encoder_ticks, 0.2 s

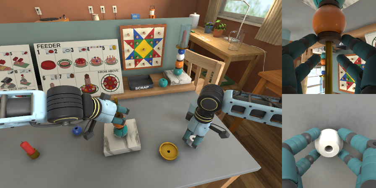R joints 96 74 -102 122 88 -84 -77, 398 -288 26, 0 0 -100, -57 82 0, 24, tips 19 -20 130, 19 20 131, -19 21 130, -19 -21 131. L joints 116 38 -110 121 -109 43 143, 487 -9 155, 51 -49 -71, 69 72 0, 34, tips 18 25 131, 19 -25 132, -19 -22 131, -19 21 131. Torso joints 571. Base. Head -11 38. Camera 138 -18 504, 77 -16 -62, -20 -98 0
3137,2888,886,3433,3048,1097,1171,24,19,-20,130,19,20,131,-19,21,130,-19,-21,131,3372,2483,793,3430,805,2536,3670,34,18,25,131,19,-25,132,-19,-22,131,-19,21,131,571,0,0,2048,1917,2478

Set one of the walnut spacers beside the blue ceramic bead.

3139,2886,887,3430,3053,1093,1156,30,19,-24,130,19,24,131,-19,25,130,-19,-25,131,3373,2483,793,3429,806,2538,3671,15,18,15,128,19,-9,126,-19,-9,126,-19,8,126,571,0,0,2048,1917,2479
